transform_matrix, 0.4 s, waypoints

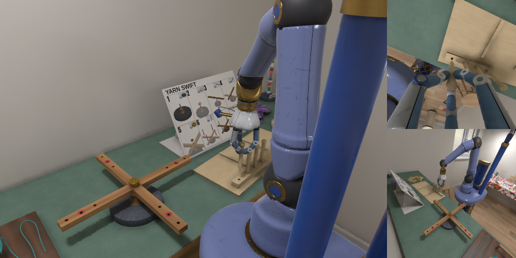R 325 -166 975, 1 1 -100, -6 -100 -1, 7, tips 0 -11 145, 11 6 146, -10 5 146. Base. Camera -169 472 1471, 67 -58 -47, -65 -76 1
matrix: 0.998 -0.056 0.005 0.325 -0.056 -0.998 0.011 -0.166 0.005 -0.011 -1.000 0.975; gripper: 0.007; thumb: 0.000 -0.011 0.145; index: 0.011 0.006 0.146; middle: -0.010 0.005 0.146
base: 0.000 0.000 0.000

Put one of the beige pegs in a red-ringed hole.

matrix: 0.998 -0.057 0.002 0.325 -0.057 -0.998 0.012 -0.167 0.001 -0.012 -1.000 0.985; gripper: 0.021; thumb: 0.000 0.011 0.131; index: -0.019 -0.011 0.121; middle: 0.020 -0.012 0.120
